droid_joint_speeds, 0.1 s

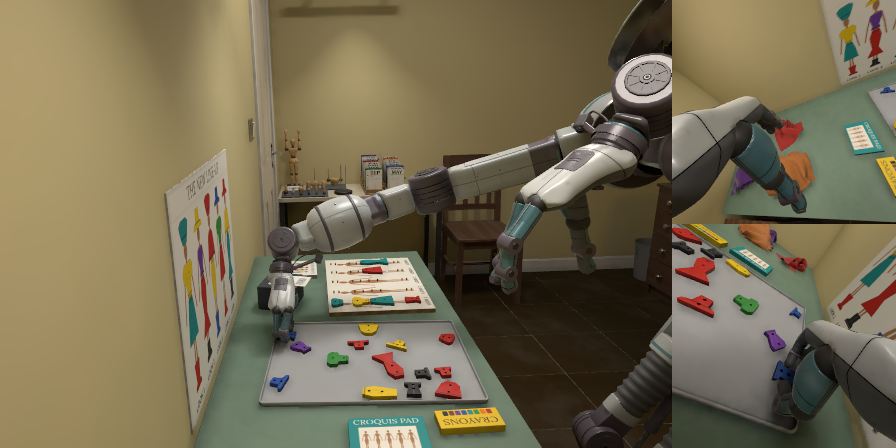R joints 96 21 -86 33 123 -65 -86, 912 -161 4, 0 3 -100, 10 99 3, 15, tips 24 34 133, 26 83 135, 9 54 93. L joints 104 94 -60 141 71 -86 66, 498 416 403, 2 1 -100, -94 -35 -3, 119, tips 22 14 152, 30 -130 154, 6 -130 154. Torso joints 460. Base. Camera 783 1053 645, -1 -96 -26, -100 1 -2

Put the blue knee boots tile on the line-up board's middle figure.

[0.00, -0.02, 0.01, -0.03, 0.00, -0.01, -0.01, 0.89, 0.001, -0.017, 0.000, 0.000, 0.000, 0.000, -0.005, 0.000, 0.013, 0.00, -0.01, 0.00, -0.01, 0.00, 0.00, 0.00, 0.00, 0.000, 0.000, 0.000, 0.000, 0.000, 0.000, 0.000, 0.000, 0.000, 0.000, 0.000, 0.000, 0.00]
